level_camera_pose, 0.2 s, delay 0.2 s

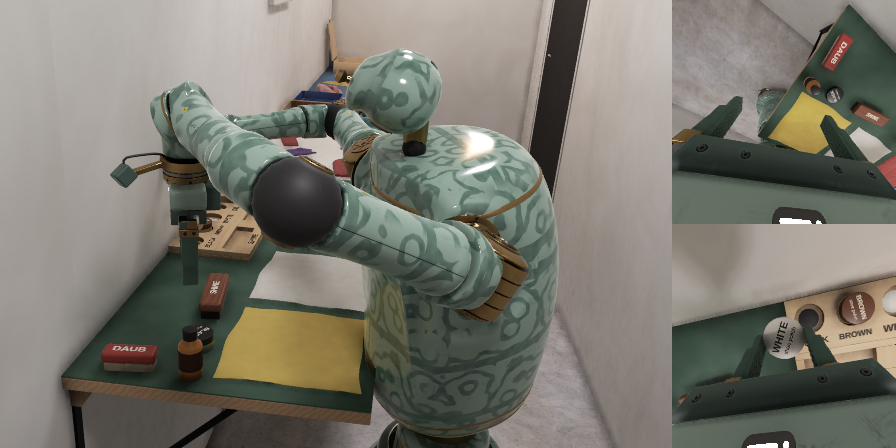R -300 564 1461, -35 94 3, 10 0 99, 54. L -189 413 892, 0 100 0, -23 0 97, 110. Base. Camera 674, 2 36 93, 100 -6 0
R425641615465594503510500599054 L453603473500600500477500597110 B500500500

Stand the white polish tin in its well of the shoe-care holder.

R425641640465594503510500599049
